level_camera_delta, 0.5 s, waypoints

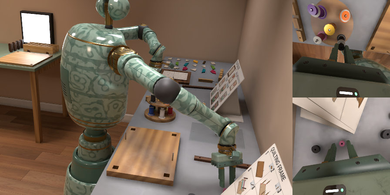R 356 736 980, 9 95 -28, -94 -1 -33, 33. L 79 593 1605, -1 100 1, -27 0 -96, 19. Base. Camera 778, 2 38 93, 100 -6 0

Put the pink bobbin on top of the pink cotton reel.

R499523500500500500475 L500520501500500500495 B500500500
